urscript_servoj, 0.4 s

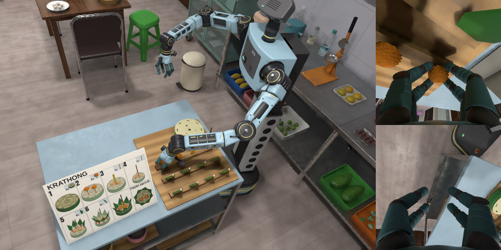R joints 71 55 -85 89 -94 72 87, 516 -262 952, 5 17 -98, -59 80 11, 36, tips 19 -26 131, 19 26 131, -19 26 131, -19 -26 131. L joints 43 37 -43 55 -115 66 50, 598 331 861, 24 -22 -95, 67 74 1, 20, tips 19 18 131, 19 -18 131, -19 -17 131, -19 18 131. Torso joints 800. Base. Camera 749 1115 2076, -20 -63 -75, -98 18 11
servoj([1.2377, 0.9594, -1.4779, 1.5508, -1.6418, 1.2527, 1.5138]) # right
rq_move(174) # right
set_thumb([0.019, -0.026, 0.131]) # right
set_index([0.019, 0.026, 0.131]) # right
set_middle([-0.019, 0.026, 0.131]) # right
set_ring([-0.019, -0.026, 0.131]) # right
servoj([0.7567, 0.6480, -0.7423, 0.9659, -2.0096, 1.1443, 0.8739]) # left
rq_move(210) # left
set_thumb([0.019, 0.018, 0.131]) # left
set_index([0.019, -0.018, 0.131]) # left
set_middle([-0.019, -0.017, 0.131]) # left
set_ring([-0.019, 0.018, 0.131]) # left
set_torso([0.800])
set_base([0.000, 0.000, 0.0000])

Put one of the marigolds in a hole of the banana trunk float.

rq_move(173) # right
set_middle([-0.019, 0.025, 0.131]) # right
set_ring([-0.019, -0.025, 0.131]) # right
rq_move(254) # left
set_thumb([0.019, 0.013, 0.130]) # left
set_index([0.019, -0.010, 0.129]) # left
set_middle([-0.019, -0.006, 0.128]) # left
set_ring([-0.019, 0.008, 0.128]) # left
set_base([0.000, 0.000, -0.0001])
